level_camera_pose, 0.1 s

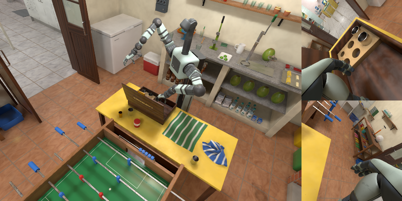R -140 963 1458, 0 100 0, -93 0 -37, 81, tips 13 -10 103, 18 89 104, 3 90 105, -11 90 102. L 194 1141 1117, 6 100 -8, 90 -9 -42, 63, tips 13 -2 105, 20 -77 105, 5 -77 106, -8 -34 55. Base. Camera 1281, 6 71 70, 100 -8 0
R465741615500600500407500463081t500500500i500500500m500500500r500500500 L548785529506600492590491458063t500500500i500500500m500500500r500500500 B500500500

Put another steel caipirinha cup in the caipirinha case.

L554784518508599491596490473063m500499500
